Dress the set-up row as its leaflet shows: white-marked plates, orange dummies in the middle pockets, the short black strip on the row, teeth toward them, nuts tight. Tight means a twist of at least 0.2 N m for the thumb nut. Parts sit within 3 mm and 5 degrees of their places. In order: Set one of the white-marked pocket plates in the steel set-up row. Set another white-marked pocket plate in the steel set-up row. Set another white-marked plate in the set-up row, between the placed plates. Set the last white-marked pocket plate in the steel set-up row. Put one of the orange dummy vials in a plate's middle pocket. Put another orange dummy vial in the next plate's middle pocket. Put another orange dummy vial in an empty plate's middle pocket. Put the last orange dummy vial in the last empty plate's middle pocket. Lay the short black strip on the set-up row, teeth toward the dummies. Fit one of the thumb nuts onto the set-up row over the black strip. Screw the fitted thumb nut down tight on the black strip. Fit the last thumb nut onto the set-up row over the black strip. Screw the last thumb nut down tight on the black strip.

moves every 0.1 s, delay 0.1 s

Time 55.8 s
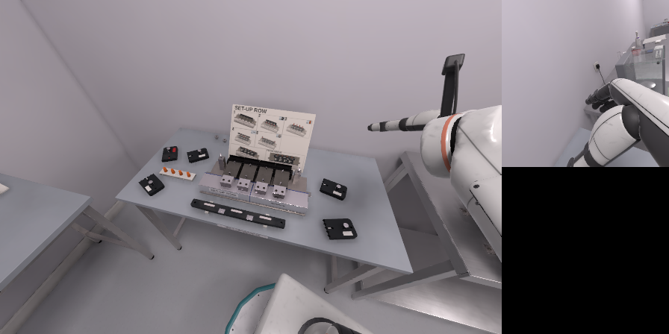C547 R606568349502556583600496501136t521485675i530648677m506649678r482650673l460647646e536542196 E533547

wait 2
Ri501500500m501500500r500485502l500497502
Ri503500500m502500500r501441491l502469509
Rm503500500r502416458l509424494
Ri503501500r503429424l510414454
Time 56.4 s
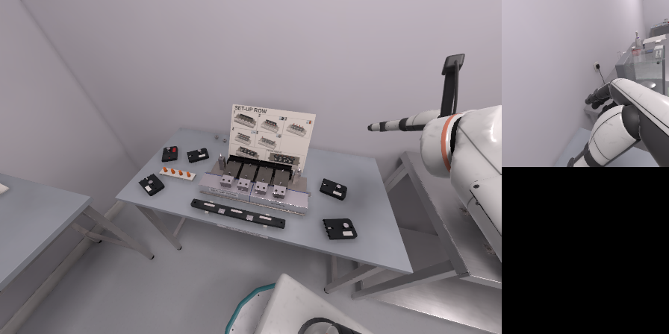C547 R606568349502556583600496501136t521485675i532648677m507649678r483608670l461627654e536542196 E533547

Rr501468434l507445436
Rr501494465l501486451
Rl501501482
Rr501500498l501500496
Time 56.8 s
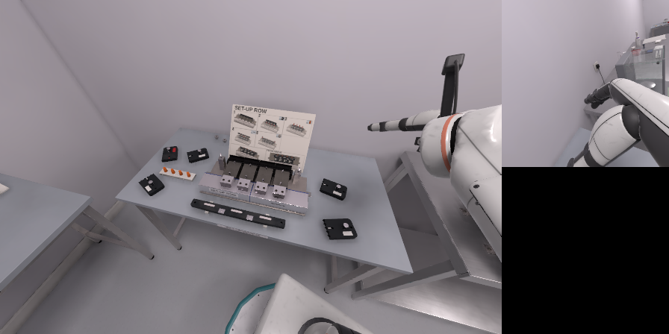C547 R606568349502556583600496501136t521484675i534648677m509649678r485556596l469555591e536542196 E533547

Rl501500497 B499503502
Ri500501500l501500497 B497511506
Rl501500497 B494521512
Rl501500497 B491532518
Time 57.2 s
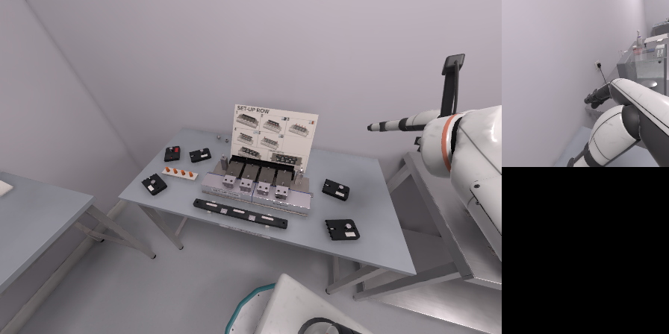C547 R605568350501556583600496501136t521484675i534648677m509649678r486557594l470555587e536542196 E533547

B488541523
B486549528
Rl500501499 B484555532
B483560535
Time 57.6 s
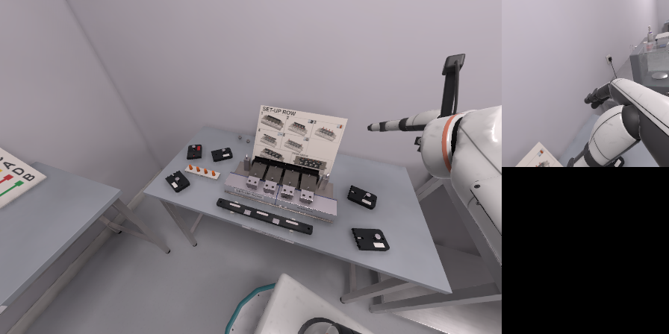C547 R605568349501556583600496501136t521484675i534649677m509649678r486557594l470555585e538542196 E533547

B482561535
B481563537
B481563537
B482560535
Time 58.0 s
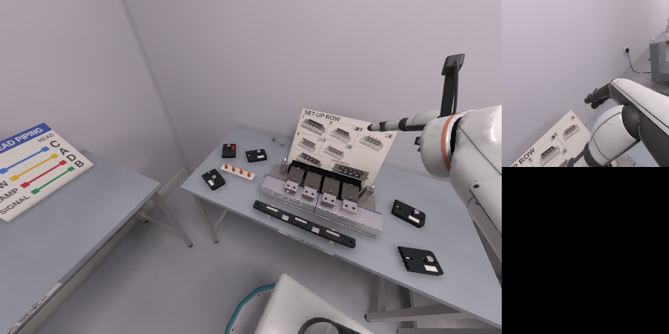C547 R606568349502556583600496501136t521484675i534649677m509649678r486557594l470556584e539542195 E533547

B484556532
B486549528
B488541524
B491532519
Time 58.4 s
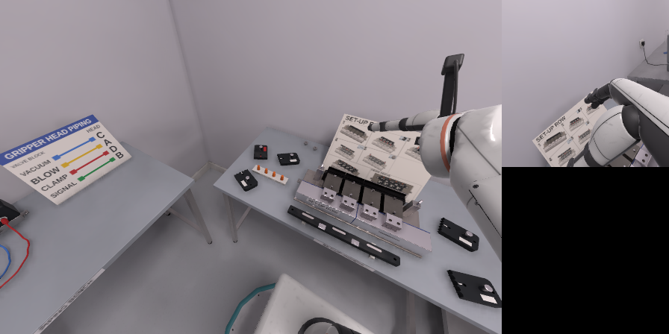C547 R606568349502556583600495501136t521484675i534649677m509649678r486557594l470556584e538542195 E533547

R502500499 B494522513
B497511507
hold
hold
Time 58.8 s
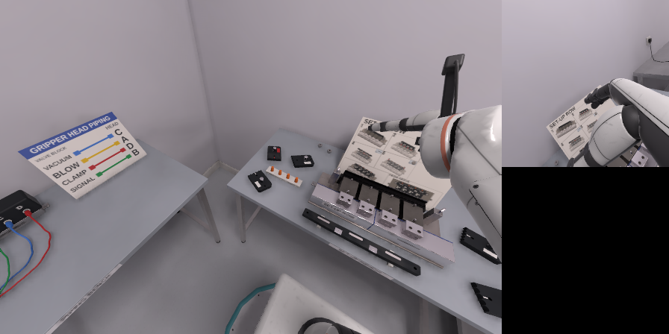C547 R606568349502556583600495500136t521484675i534649677m509649678r486557594l470556584e536542196 E533547

hold
hold
hold
R501505499e500505500
R501512499e500512500
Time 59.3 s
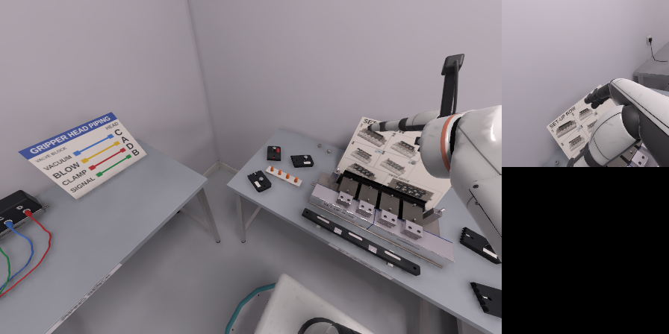C547 R606568349502556583600495501136t521484675i534649677m509649678r486557594l470556584e536542196 E533547

R500515500e500516500
R500512500e501514500
R501506500e500508500
hold
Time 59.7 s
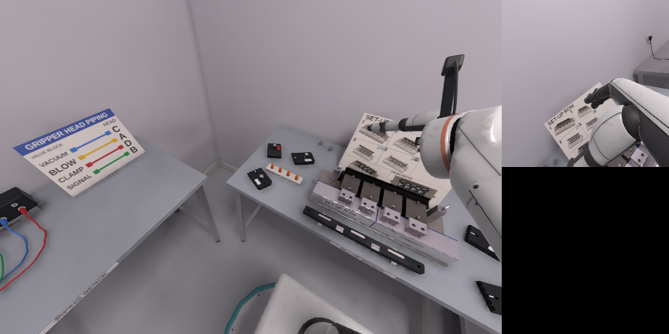C547 R606568349502556583600495501136t521484675i534649677m509649678r486557594l470556584e536542196 E533547

hold
E499500
E484498
E455494
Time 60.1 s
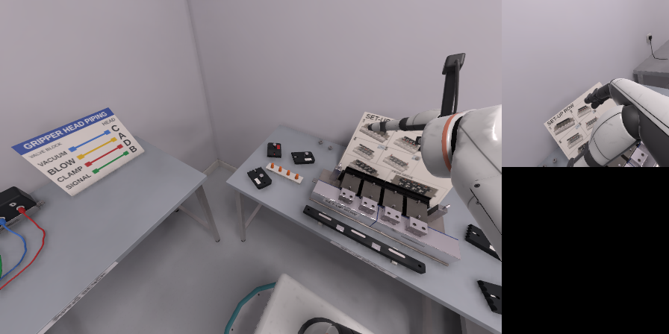C547 R605568350501556583600495501136t521484675i534649677m509649678r486557594l470556584e536542197 E532547

E422490
E397487
E387486
E396487
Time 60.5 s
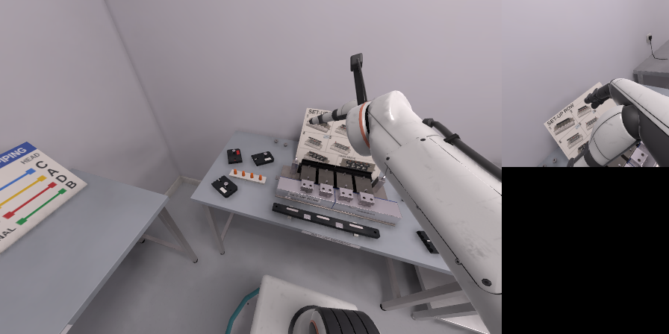C544 R560569377474556579594495534136t521484675i534649677m509649678r486557594l470556584e545543210 E513544

E422490
hold
hold
hold
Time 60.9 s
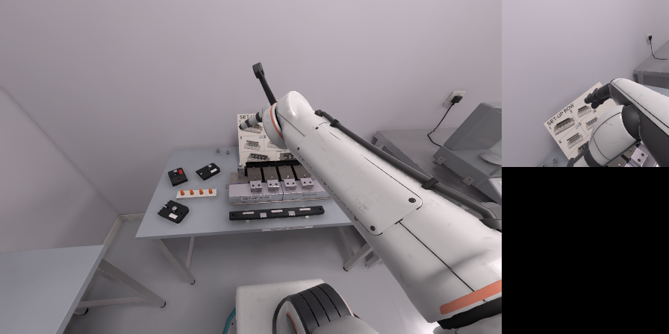C542 R510569388451556566578495562136t521484675i534649677m509649678r486557594l470556584e549544224 E495542

hold
hold
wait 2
R495504499499498499500t500505501i500492501m500495500
R489509498498496497500t500510501i500486501m500489500
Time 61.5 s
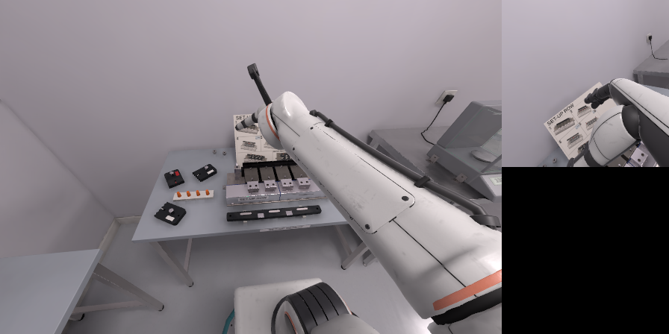C542 R508570388450556565577495563136t521484675i534649677m509649678r486557594l470556584e549544225 E494542

R483514497496492495500t500511501i500486501m500488500
R478518496495489493500t500513500i500489500m500488500
R471522494494486492500t500512500i500489500m500488500
R467525492494483491500t500512500i500489500m500488500
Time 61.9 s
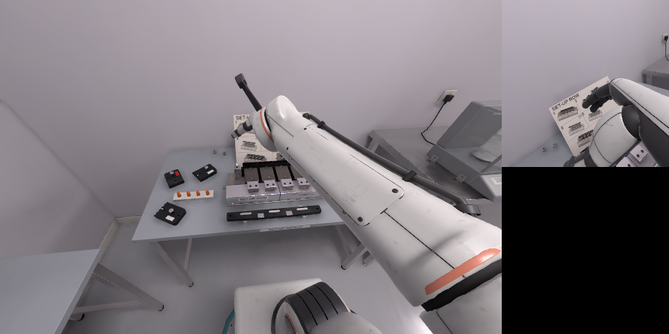C542 R499577386447565555568493573111t522500677i534631678m509634678r486557594l470556584e549543227 E494542

R467525490495482491500t500513500i500489500m500488500
R468523489496482492500t500512500i500489500m500488500
R468521488496482492500t500511500i500489500m500488500
R469520487497482492500t500510500i500488500m500488500
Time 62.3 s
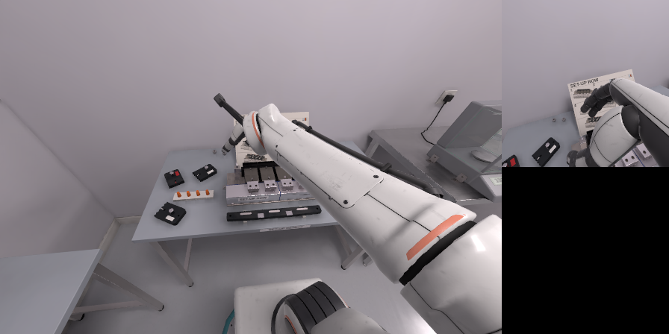C542 R484589381445576535545491589081t522515677i534616678m509618678r486557594l470556584e550541232 E494542

R470518487499483493500t500510500i500490500m500488500
R472517487499483494500t500509500i500494500m500495500
R472516487499483494500t500502500i500497500m500495500
R473515487500483494500t500502500
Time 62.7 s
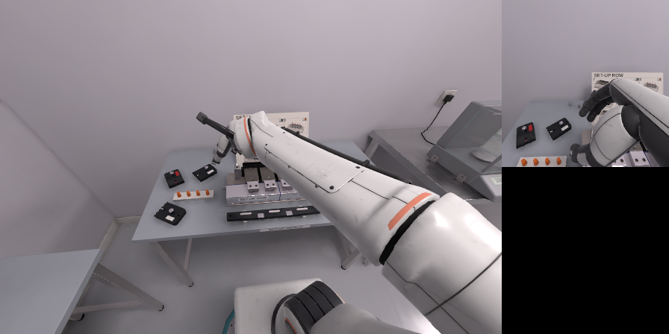C542 R471597374448583519520490597058t522527677i534605678m509606678r486557594l470556584e549539237 E494542

R473514486501483495500t500500499i500498500m500499500r500501499
R474514485502483495500t500507499i499496499m500497499r500501497l500500498
R475513486503483496500t499500500i500499500m500499500r500501500l501500500
R476512486503483496500t500504500i500499499m500497499r500500499l500500499
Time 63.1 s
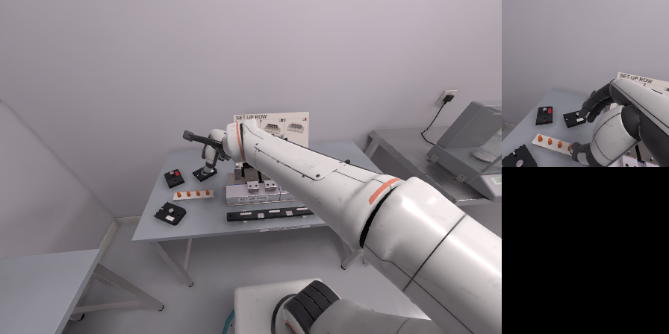C542 R459604367453588509493487599051t522530676i533602678m509603677r486557593l470556583e549538241 E494542

R477512487503484496500t500499501i500502501m500501501r500500501l500500501
R479510488504485497500i500502500l500500501
R479510488505486497500r500500501
R479510488505486497500m500501500
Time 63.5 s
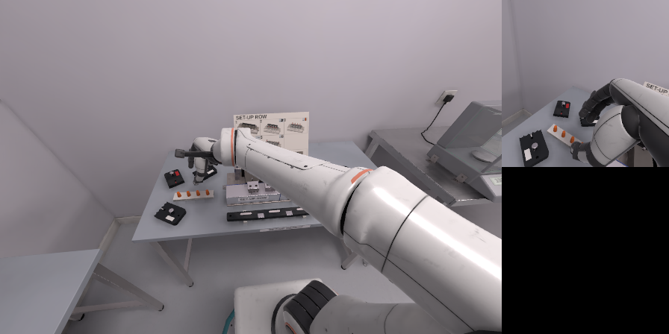C542 R450610362458591503469482594053t521529677i533603678m509603678r486557593l469556584e547537246 E494542

R480511488506486497500
R481510488506486497500
R482510489506487497500
R482510490506487498500
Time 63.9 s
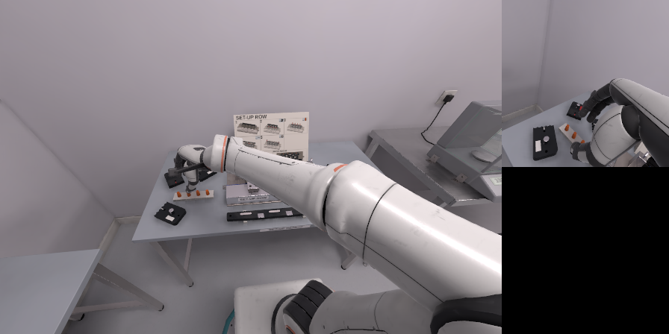C542 R441615357463593503449477583054t521529677i534604678m509604678r486557594l470556585e546536250 E494542

R484510491507488498500
R485510491507489498500
R485510491507489498500
R486510492507489497500
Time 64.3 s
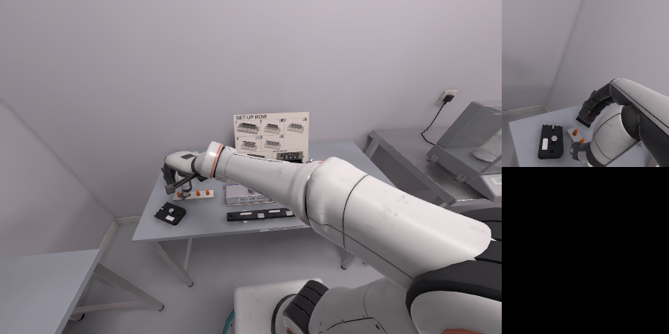C542 R434620353467594506434472570054t521529677i534604678m509604678r486557594l470556585e543535254 E494542

R486510492508489497500
R486511493508489497500
R483514493507489496500
R479516494507488495500
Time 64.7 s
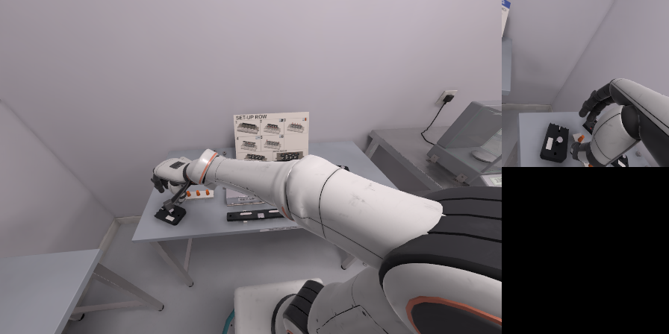C542 R427626350471595513421469553054t521529677i534604678m509604678r486557594l470556585e540534259 E494542

R475520497503489493500
R474521501498491492500
R479520504494494492500
R486518507494497493500
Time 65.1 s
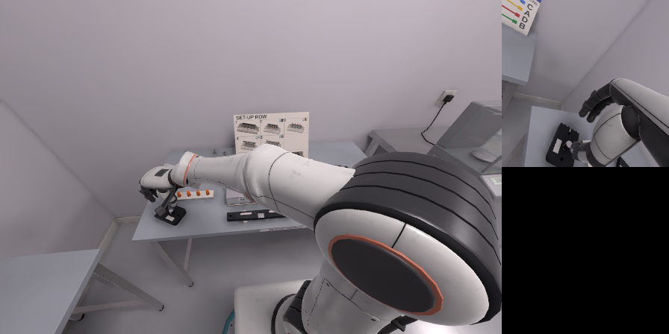C542 R417635349481598510411478540054t521529677i534604678m509604678r486557594l470556585e530535268 E494542

R491516509495500493500
R494517510495502492500
R496515510496503493500
R498512509498502494500
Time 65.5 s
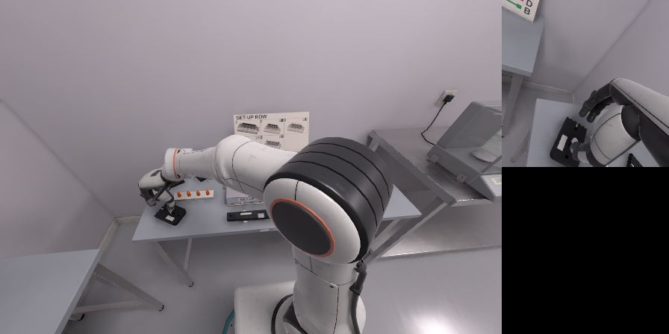C542 R413644353494600502409494541054t521529677i534604678m509604678r486557594l470556585e520537278 E494542

R500508507500502496500
R501505505500502497500
R501502502
hold
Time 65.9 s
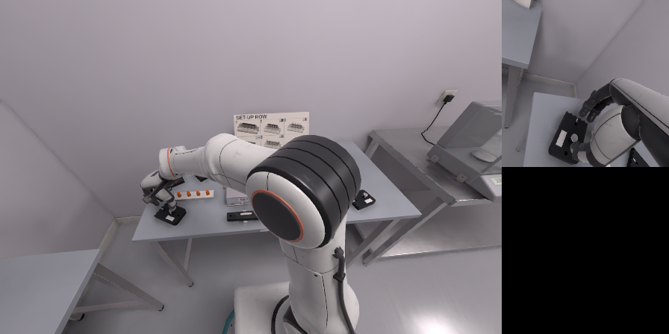C542 R413647356500600500410500544054t521529677i534604678m509604678r486557594l470556585e515539282 E494542

hold
hold
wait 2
R502498499
hold
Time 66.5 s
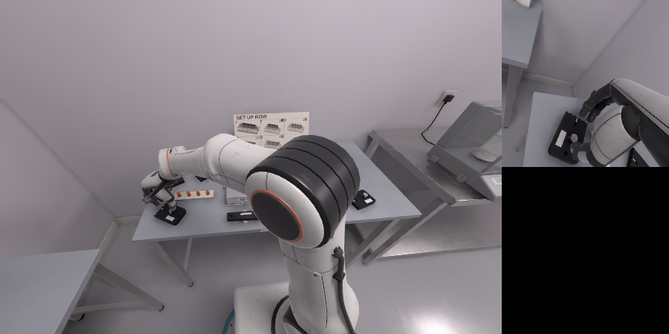C542 R413647356500600500410500544054t521529677i534604678m509604678r486557594l470556585e515539282 E494542

hold
R501499499
hold
R501501499t500504500i500498500m500497500
R503509501t500509500i500492500m500491500
R505517502t500513500i500489500m500488500
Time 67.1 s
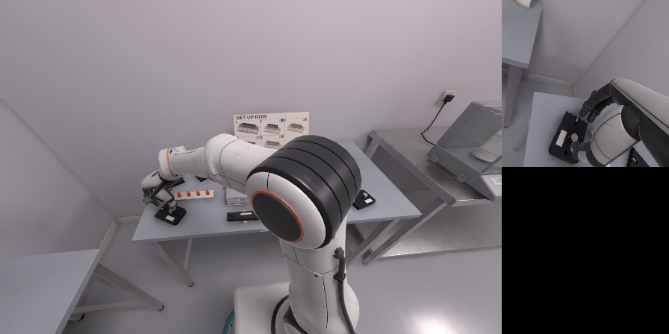C542 R413648356500600500410500544050t522531677i534603678m509603678r486557594l470556585e515539282 E494542

R506520502t500512500i500488500m500487500
R504519501t500511500i500488500m500487500
R503516500t500511500i500488500m500488500
R502513500t500509500i500493500m500494500
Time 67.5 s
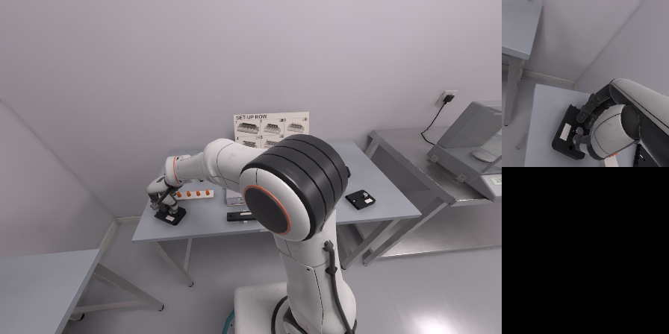C542 R415657356500600500410500544020t522546677i534588678m509586678r486557594l470556585e513540285 E494542

R502510500t500504500i500494500m500496500
R501507499t500502499i500499500m500498499
Rt500509496i499496498m500495497r500500497l501500497
R501501499t501515495i498494497m500492496r500500496l501501496
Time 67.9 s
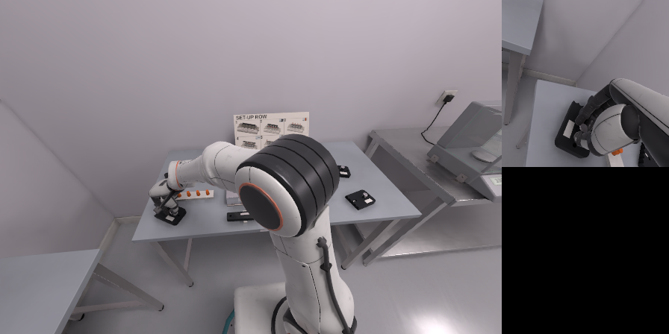C542 R415661356500600500410500544010t522550677i534582678m509581678r486557594l470556585e511541286 E494542

Rt501512496i499495498m500494497r500500496
Rt501515495i499494498m500492497r500500496l501501496
Rt501516494m499491496r500500496
Rt501517494i499493497r500500496l501501497
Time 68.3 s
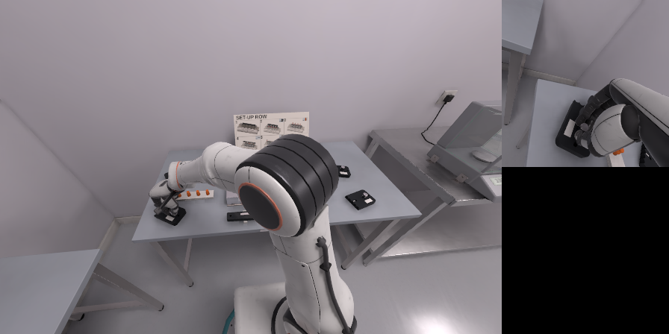C542 R415661356500600500410500544006t522553676i533580677m509580677r486557588l470557579e511541286 E494542

Rt501516495r500501496l500501497
Ri498492498r500501496l500501497
hold
Rm500491496r499501496l500501497
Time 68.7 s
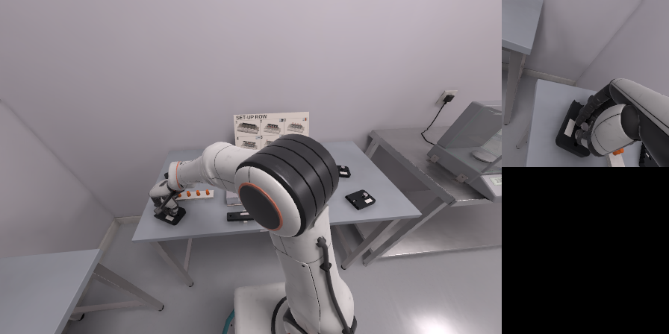C542 R415661356500600500410500544005t522554676i534581677m508580677r486558584l470558575e511541286 E494542

hold
R501497500t501514495i499493497m500493497r499502498l500501498
R501491500t500512496r500502499
R501483499t500511497i499494498r500502499
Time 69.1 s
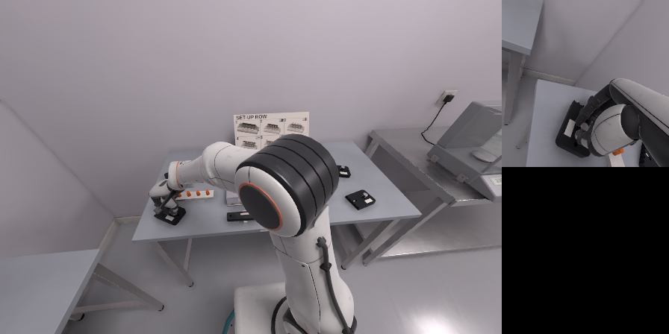C542 R415661356500600500410500544005t522554676i534580677m508580677r486559580l469559573e511541286 E494542

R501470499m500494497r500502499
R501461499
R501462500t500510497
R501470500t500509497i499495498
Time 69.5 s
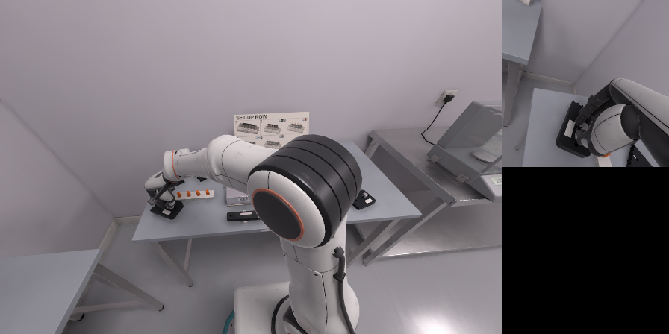C542 R415648356500600500410499544005t522554676i534581678m509580678r486561580l469559573e515539282 E494542

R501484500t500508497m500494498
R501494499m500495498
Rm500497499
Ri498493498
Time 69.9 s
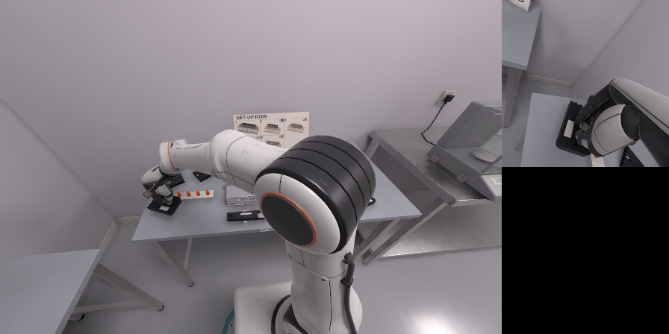C542 R416642356500600500410500544004t521554675i535582678m509577676r486561580l469559573e517538280 E494542

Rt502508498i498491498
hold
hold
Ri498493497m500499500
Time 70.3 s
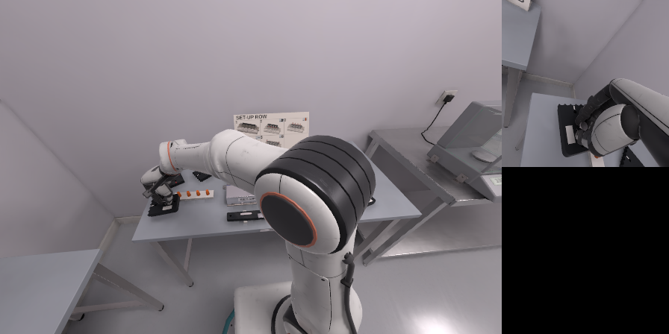C542 R415642356500600500410500544004t521554676i534582679m509577677r486561580l469559573e517538281 E494542

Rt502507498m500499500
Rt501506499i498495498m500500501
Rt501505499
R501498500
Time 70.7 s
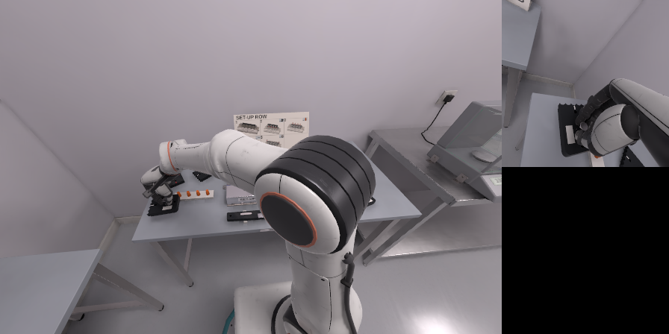C542 R415642356500600500410500544006t521553676i534582678m509578678r486561580l469559573e517538281 E494542

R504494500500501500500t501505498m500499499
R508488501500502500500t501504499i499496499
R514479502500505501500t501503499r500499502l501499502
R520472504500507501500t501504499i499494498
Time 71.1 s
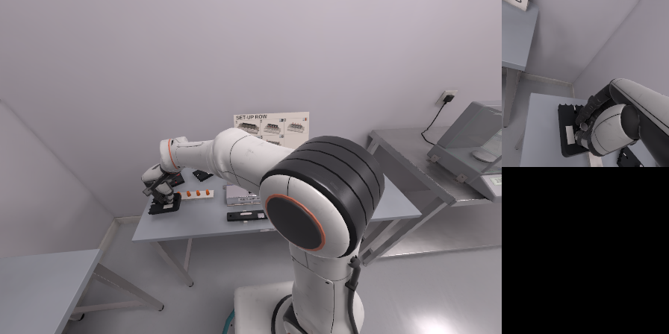C542 R418639357500600500411500546007t521552676i534582678m509579678r486561580l469559573e519538279 E494542

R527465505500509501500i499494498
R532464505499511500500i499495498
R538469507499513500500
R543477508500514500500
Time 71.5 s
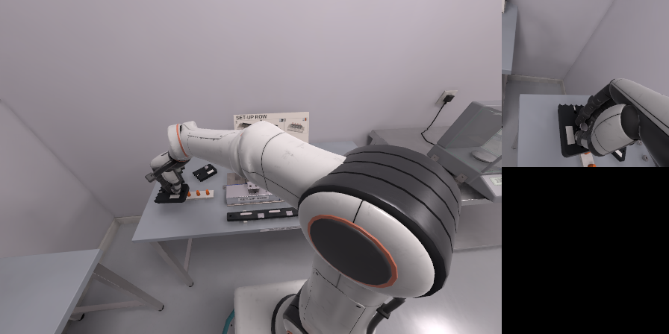C542 R429625359498600500419498559007t521552676i534582678m509579678r486560582l469558574e527535272 E494542

R547487509500515500500t501505498i499495498
R551493510500516500500t501506498i499494498r499500499l500500499
R553497510499516499500r499501498
R554499510499516499500t502509498i499493498m500498499l500501499
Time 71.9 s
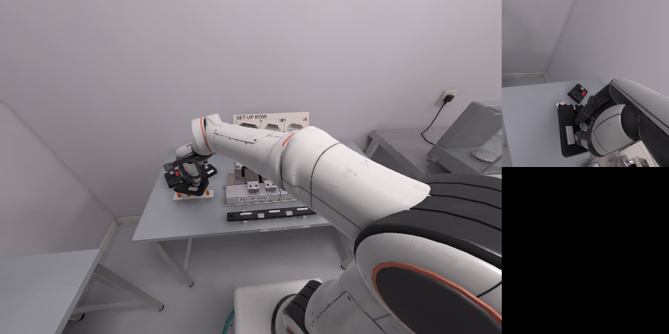C542 R450620363496600500435497576006t521552676i534581678m509578678r486560581l469558574e537534262 E494542

R554499511500516499500t502510498i498493498m500497499l500501499
R554499511501517499500r500501499
R552499513500517500500t502508498
R550500516500517500500t501506498i499494498m500498499
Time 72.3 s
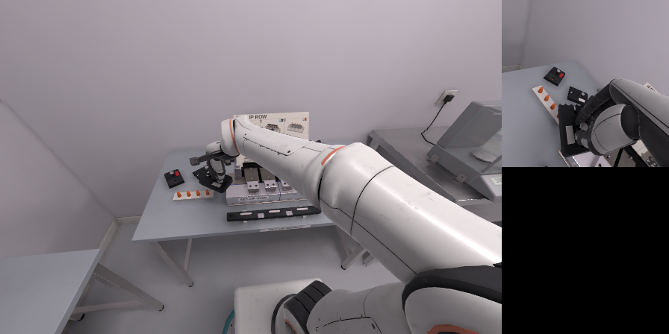C542 R472620368494600501456497590006t521553677i534582678m509578678r485561580l468559573e542535252 E494542

R544500523500516499500t501504498i499495498m500499499
R537499529501516499500t501503499r500499501l501499501
R532501537501517499500i499496499m501500500r500499502l501499502
R527505541501516499500t501506498i499494498m500499500
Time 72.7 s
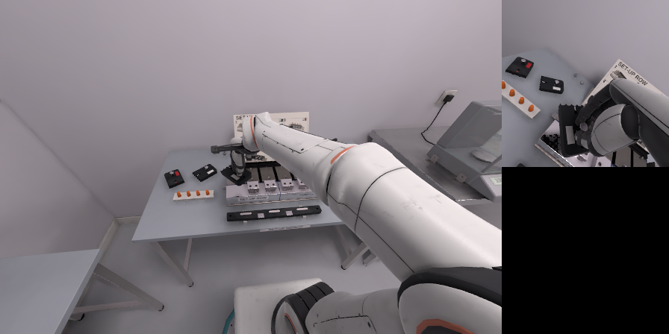C542 R490620379493600502480497598007t522552676i534581678m509578677r486560581l469559573e541535250 E494542

R522512542501515499500t501509498i499493498m500498500r500501500l501500500
R519519538501514499500t501508498r500501498
R515524531502512499500t501507498l500501498
R511525523502509499500t501506498i499495498m500499499
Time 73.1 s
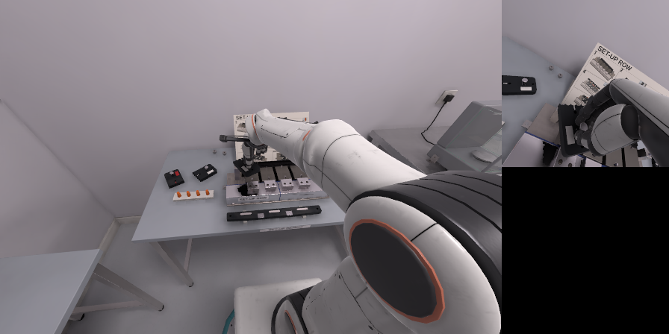C542 R499627396493600503502497600006t522553676i534581678m509578678r486561581l469559574e536534264 E494542

R508520515502506499500t501504499l501500500
R506514509502504500500i499496499m500500499r500499501l501499501
R503506504r500499502l501499502
R501501501501501500500t503505499m500499500
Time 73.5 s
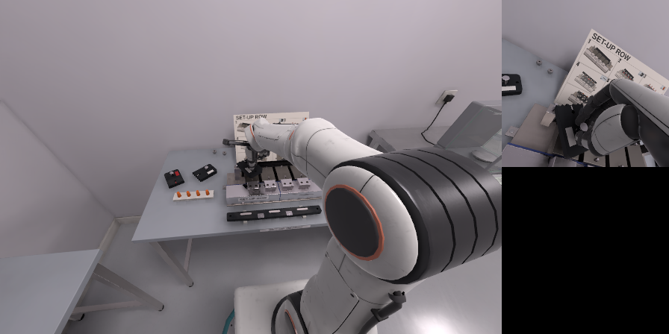C542 R502635402494600504510496599007t520552676i534581678m509579678r486560581l469559573e533535273 E494542

hold
Rt504505499
R501498499t503504499r500500501l501500501
R504497498t503503499i499497499r500499502l501499502
